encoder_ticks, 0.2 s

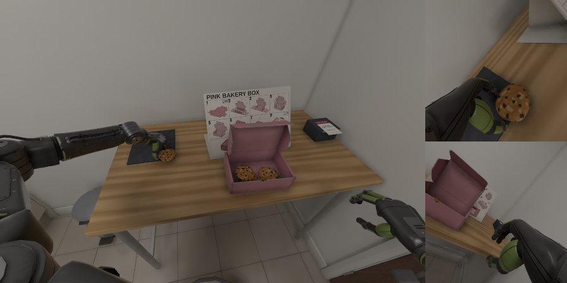R joints -18 30 27 135 53 -55 -11, 412 -313 987, 52 13 -84, 81 22 54, 35, tips 15 22 124, 24 72 125, 7 71 125, -10 40 67, -21 39 60. L joints 77 69 -97 89 60 -40 42, 537 420 883, -1 0 -100, -100 -10 1, 58, tips 15 -10 124, 24 -83 125, 6 -83 125, -10 -40 67, -21 -39 60. Torso joints 454. Base. Head 17 42. Camera 101 25 1430, 71 22 -67, 29 -96 0
1849,2385,2358,3582,2657,1426,1923,35,15,22,124,24,72,125,7,71,125,-10,40,67,-21,39,60,2921,2830,943,3064,2733,1594,2527,58,15,-10,124,24,-83,125,6,-83,125,-10,-40,67,-21,-39,60,454,0,0,2048,2240,2526

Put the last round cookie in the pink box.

1848,2385,2358,3582,2656,1426,1923,35,15,22,124,24,72,125,7,71,125,-10,41,67,-21,39,59,2924,2813,942,3046,2785,1615,2440,59,15,-10,124,24,-83,125,6,-83,125,-10,-40,67,-21,-39,60,454,0,0,2048,2240,2526
